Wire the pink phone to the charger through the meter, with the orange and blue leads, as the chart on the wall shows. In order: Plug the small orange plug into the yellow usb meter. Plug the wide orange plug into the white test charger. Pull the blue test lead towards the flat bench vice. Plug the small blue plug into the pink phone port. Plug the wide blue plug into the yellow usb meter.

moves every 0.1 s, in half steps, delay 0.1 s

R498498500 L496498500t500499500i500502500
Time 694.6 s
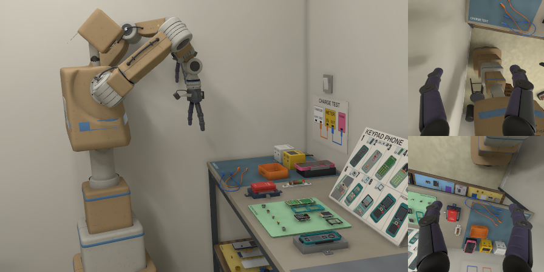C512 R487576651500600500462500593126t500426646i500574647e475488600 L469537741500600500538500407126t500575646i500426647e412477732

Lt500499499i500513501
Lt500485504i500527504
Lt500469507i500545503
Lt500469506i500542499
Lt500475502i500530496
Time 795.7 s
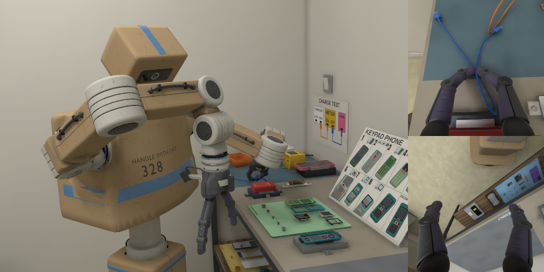C512 R505601455500600500550500587126t500426646i500574647e461525426 L549641667488576564598500518000t500508648i500492648e550583568

L536492482488508499500
L533492478488508499500
L529492473492506497500
L524494473496504498500
L517496474
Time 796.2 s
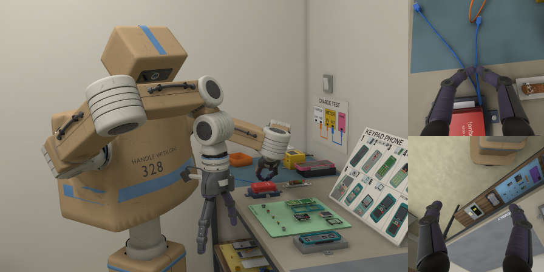C512 R505601455500600500550500587126t500426646i500574647e461525426 L559640661493581558599500512000t500508648i500492648e552578567

L511496477498502500500
L508496483
L503496490
hold
hold
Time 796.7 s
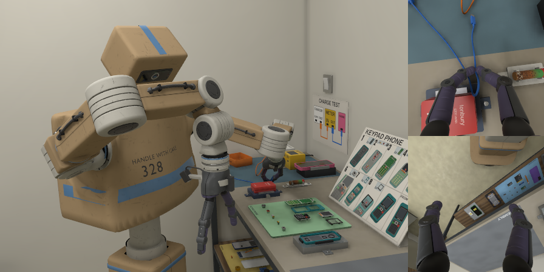C512 R505601455500600500550500587126t500426646i500574647e461525426 L562640656494581558599500510000t500508648i500492647e551577565

hold
hold
hold
L495502505
L495508511t500485492i500521489
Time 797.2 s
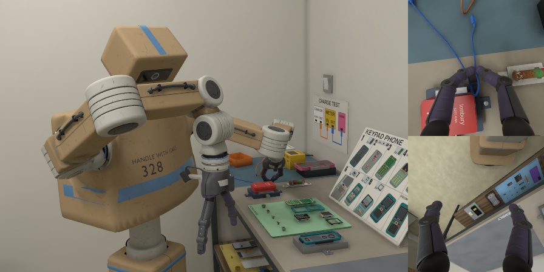C512 R505601455500600500550500587126t500426646i500574647e461525426 L562640657494581558599500510000t500508648i500492647e551577565

L494510513t500497496i500507495
L497508512t500508498i500494498
L497504508t500510499i500490500
Lt500511500i500488501
Lt500505500i500493501
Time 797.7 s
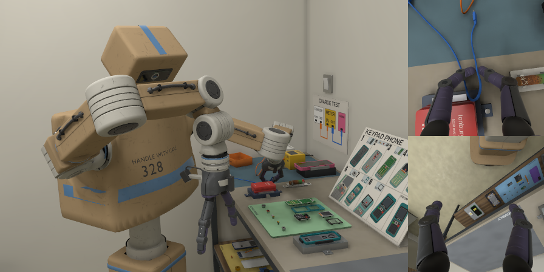C512 R505601455500600500550500587126t500426646i500574647e461525426 L561643659494581558599500511013t500516646i500486646e552579568

Lt500501500
hold
Li500501500
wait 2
L507492507t500497499i500505498
L519488512t500487495i500519492
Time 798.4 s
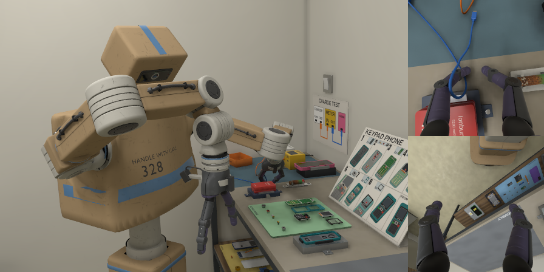C512 R505601455500600500550500587126t500426646i500574647e461525426 L562642660494581558599500511018t500518646i500483646e552578568

L526484517t500496499i500507498
L525478525t500487495i500519492
L518468534t500500501i500500501
L507460541500504500500t500505503i500490504
L489462543498508500500
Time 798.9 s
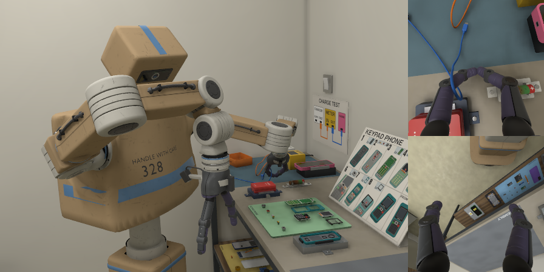C512 R505601455500600500550500587126t500426646i500574647e461525426 L568636668494582558600501510001t500511644i500493643e556574576

L475466543498512500500i500492503
L465476542498512498500
L461484540498510498500
L466492534498506500500
L472496531498504500500
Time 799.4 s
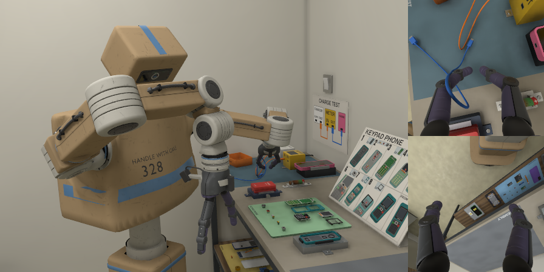C512 R505601455500600500550500587126t500426646i500574647e461525426 L560631678500583556600500501012t500515646i500486646e559572586

L477498525
L484500518500502500500
L491498509
hold
hold
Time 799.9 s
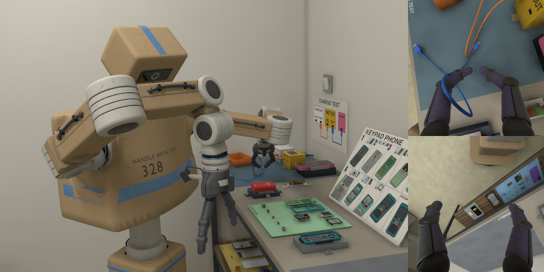C512 R505601455500600500550500587126t500426646i500574647e461525426 L557632683500583556600500499012t500515646i500486646e559572591

hold
hold
hold
L505498495t500507500i500493500
L515498492
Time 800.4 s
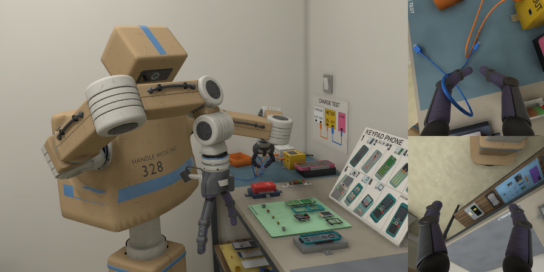C512 R505601455500600500550500587126t500426646i500574647e461525426 L557632682500583556600500499015t500516646i500485646e559572590

L524498489498498500500
L528500487
L530504484496498500500
L532504482496496500500
L533506480496496500500
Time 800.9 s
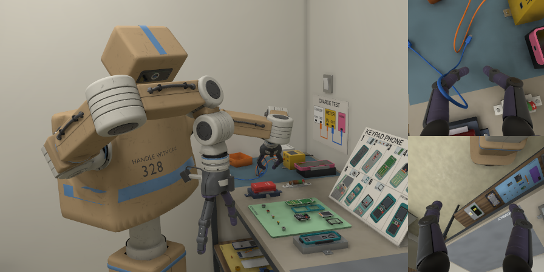C512 R505601455500600500550500587126t500426646i500574647e461525426 L566633679499584554600500502026t500522646i500479646e559571589

L533508480496496500500
L531510478496496500500
L527510477496496500500
L525512477496496498500
L525514477496496498500
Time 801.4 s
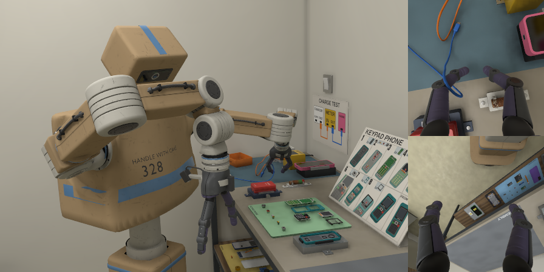C512 R505601455500600500550500587126t500426646i500574647e461525426 L574637673497586551600500506026t500522646i500479646e559570587

L519514478496496500500
L515512480496498500500
L510508483
L505506489498500500500
L501502494
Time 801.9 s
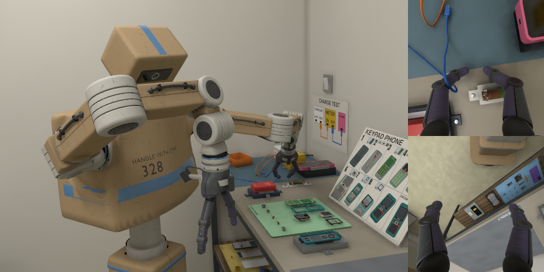C512 R505601455500600500550500587126t500426646i500574647e461525426 L579641668496588548600500507026t500522646i500479646e559570586

L498498498
hold
hold
hold
L500490496502498500500
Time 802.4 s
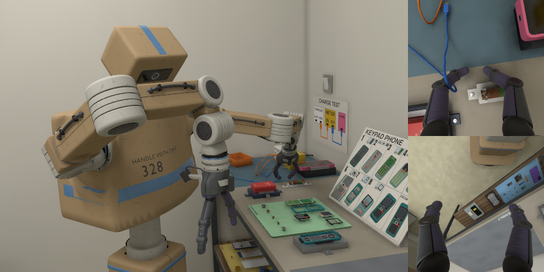C512 R505601455500600500550500587126t500426646i500574647e461525426 L579641668496588548600500507026t500522646i500479646e559570586

L501484490506498499500
L504480484508500499500
L504478480510500501500
L506480481512500501500
L506484481512500499500
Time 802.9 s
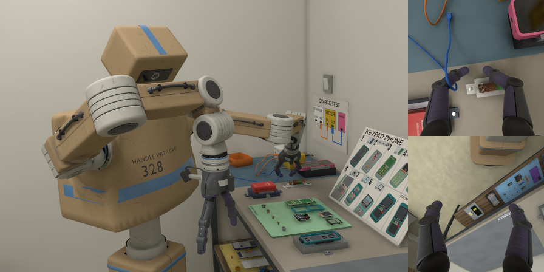C512 R505601455500600500550500587126t500426646i500574647e461525426 L581637664496584554600500508026t500522646i500479646e558570579

L504490482508500499500
L502492486504500500500
hold
L499496496
L498496498
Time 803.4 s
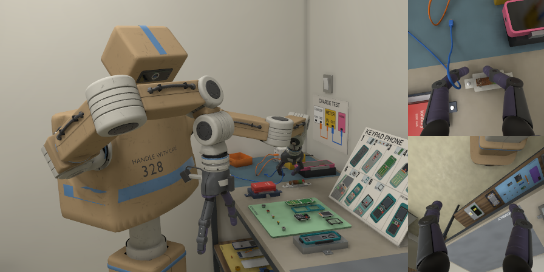C512 R505601455500600500550500587126t500426646i500574647e461525426 L582636662496582558600500508026t500522646i500479646e557570575

hold
L498496500
hold
Lt500506500i500494500
L494498499492498499500t500518500i500482500
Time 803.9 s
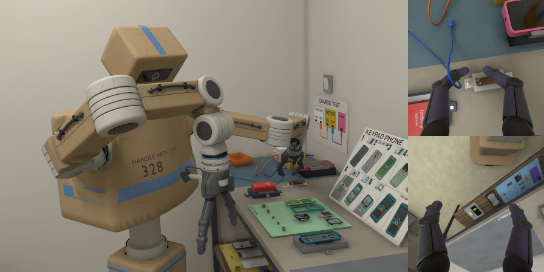C512 R505601455500600500550500587126t500426646i500574647e461525426 L582636662496582558600500508028t500523646i500478646e557570576

L490498499482496498500t500519500i500481500
L490498501474496497500
L490498501472496499500
L490498501472496499500
L490498501474498497500
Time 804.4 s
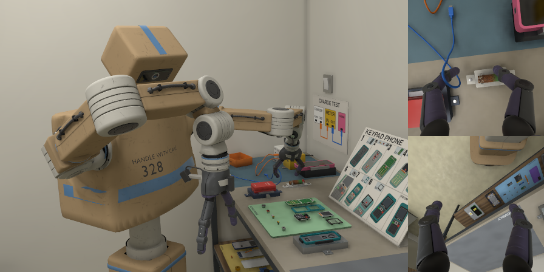C512 R505601455500600500550500587126t500426646i500574647e461525426 L580636661495592539599500512065t500542646i500459646e560562587

L490498501478498497500
L492498499484498498500
hold
L496496500
hold
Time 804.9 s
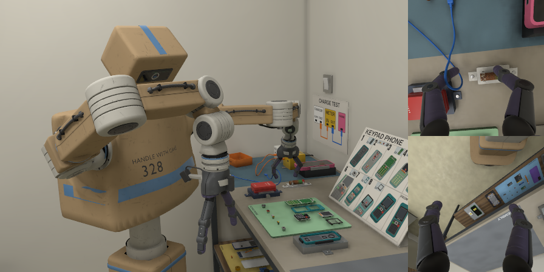C512 R505601455500600500550500587126t500426646i500574647e461525426 L579637661496596528599500513066t500542646i500459646e561559594

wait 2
Lt500505501i500495501
Lt500514503i500484503
Lt500524502i500474502
Lt500527499i500473499
Lt500517497
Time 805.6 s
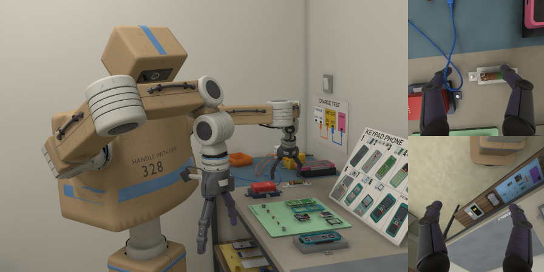C512 R505601455500600500550500587126t500426646i500574647e461525426 L579637661496596528599500513115t500566648i500434649e561559594

Lt500509498
Lt500503499i500497499
hold
L496494500t500494500i500505500
L492482497t500487500i500512500
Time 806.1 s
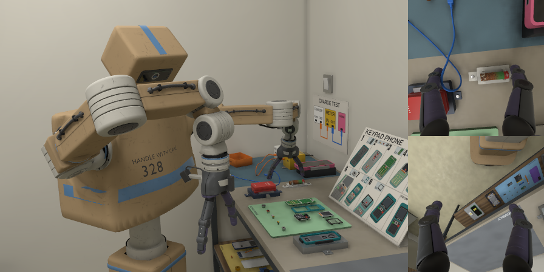C512 R505601455500600500550500587126t500426646i500574647e461525426 L579637661496596528599500513126t500573646i500428647e561559594

L488468497e497468492
L486456498504500500500t500491499i500510499e500460486
L482450502508498501500t500494499i500510499e499468478
L476452513516496502500t500494500i500510500
L473460527524494505500t500494500i500511500
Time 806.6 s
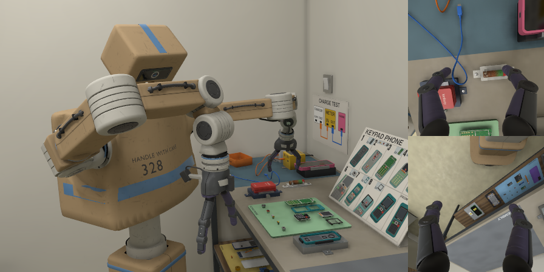C512 R505601455500600500550500587126t500426646i500574647e461524425 L575626662496594534599500514095t500558646i500446647e560552589

L473476543526494505500t500493500i500512497
L471496553524494505500t500493500i500511494
L471512555520496502500t500492500i500513487
L471520553516496502500t500492499i500512487
L474524549514498502500t500492495i500511490
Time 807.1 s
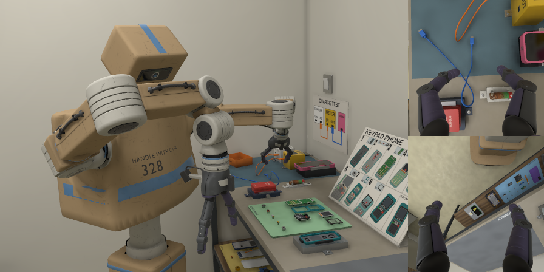C512 R505601455500600500550500587126t500426646i500574647e461524426 L568626676490586551598500519063t500546646i500466635e560560589

L481526540510498501500t500492492i500510496
L482528534t500491489i500510499
L486524529t500489489i500505500
L487518521t500491492i500505499
L492512513t500493496i500503500
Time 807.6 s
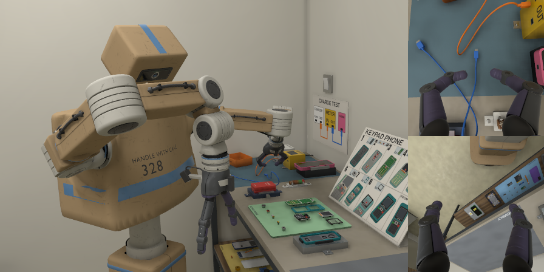C512 R505601455500600500550500587126t500426646i500574647e461524425 L564634685489583554598500520036t500530631i500478631e560567595

L493506505t500495499
L496500501t500495500
Lt500496500i500501500
Lt500494498i500506497
Lt500496500i500500499
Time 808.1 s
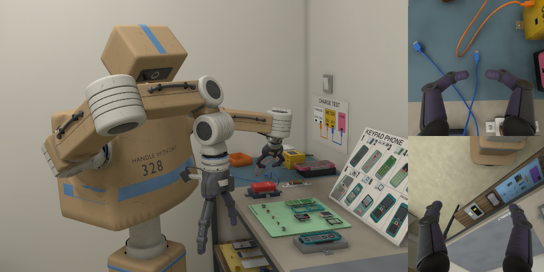C512 R505601455500600500550500587126t500426646i500574647e461524425 L564635686489583554598500520025t500522630i500481630e560568596

Lt500497498i500506497
Lt500500501i500497501
L498496498
L499496496 B499500500
L499496496 B498501499
L499496496 B497502499
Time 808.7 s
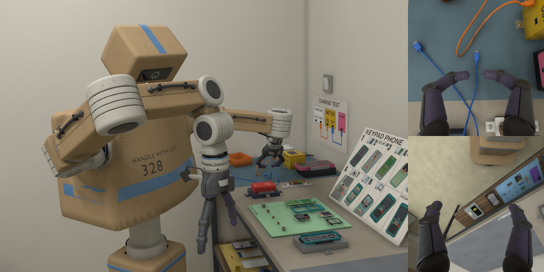C512 R505601455500600500550500587126t500426646i500574647e461524426 L564635685489583554598500520023t500520630i500480630e560568595

L501496494 B496502499
L501496494 B496502499
L501496492 B495502499
L503498490 B494503499
L501498488 B493504499
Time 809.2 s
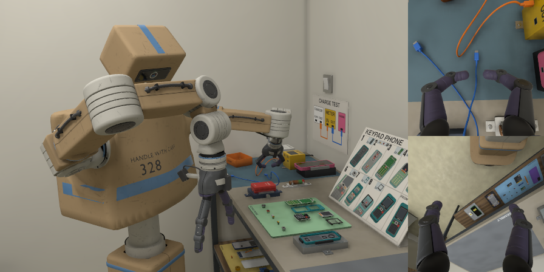C512 R503601457500600500550500587126t500426646i500574647e459524428 L564635685489583554598500519024t500520630i500480630e559568596

L503496488 B493504499
L504496486 B492504498
L504496484500498500500 B491504498
L504496484 B490505498
L506496485 B490505498
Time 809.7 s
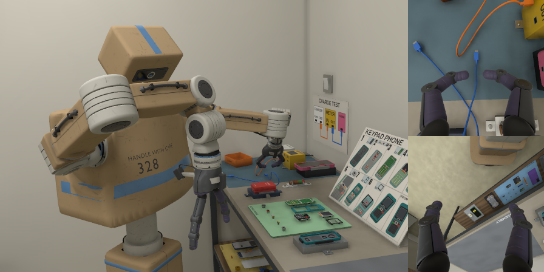C512 R500601460500600500550500586126t500426646i500574647e456524432 L564635685489583554598500520024t500520630i500480630e556567596

L506498485 B490506498
L506496483 B489506498
L506496481500498500500 B488506497
L506496481 B487506497
L509496479 B487507497
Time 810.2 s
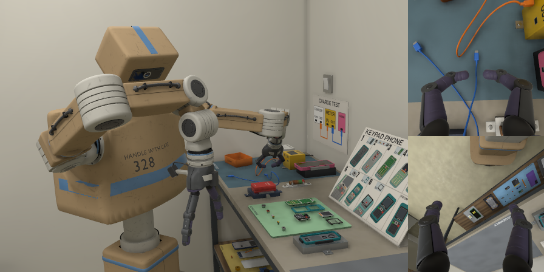C512 R495601466500600500551500586126t500426646i500574647e451524438 L564635685489583554598500520024t500520630i500480630e552567598

L509498479 B487507497
L509498479500498500500 B486507497
L509496479 B485507497
L509496477 B485507497
L509496477 B485508497
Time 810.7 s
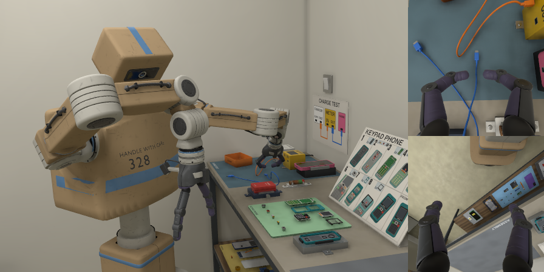C512 R490601472500600500552500585126t500426646i500574647e445524445 L564635686489583554598500519024t500520630i500480630e548566599

L509496477500498500500 B485508497
L509498477 B485508497
L509496477 B485508497
L509496475500498498500 B485508497
L509496475 B485508497
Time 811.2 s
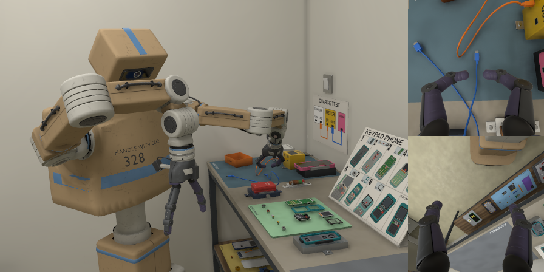C512 R485601479500600500553500585126t500426646i500574647e439524453 L564635686489583554598500519024t500520630i500480630e543565602

L509496475 B484508496
L509498477500498500500 B484508496
L509498477 B484508497
L509496477 B485508497
L511496475 B484508497
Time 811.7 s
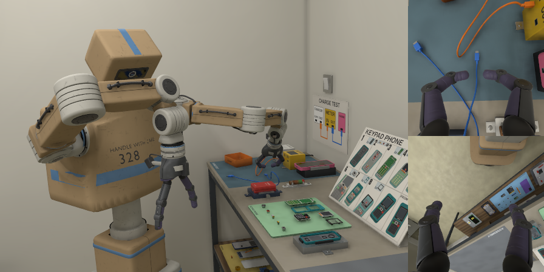C512 R479601487500600500554500584126t500426646i500574647e433524461 L563635686489583555598500520024t500520630i500480630e537564606

L509496477500498500500 B485508497
L509496477 B485508497
L509496477 B485507497
L509496477500498500500 B485507497
L507496479 B486507497
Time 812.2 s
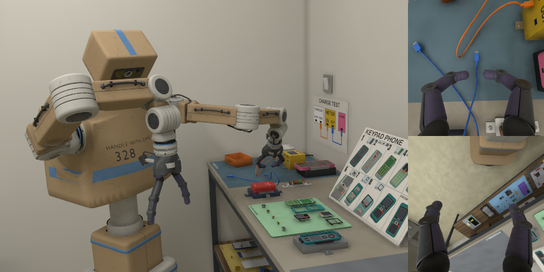C512 R473601494500600500555500583126t500426646i500574647e427524469 L563635686489583555598500519024t500520630i500480630e532562610

L509498479 B486507497
L506498481 B487507497
L509496479 B487507497
L506496481500498500500 B488507497
L506496481 B488507497
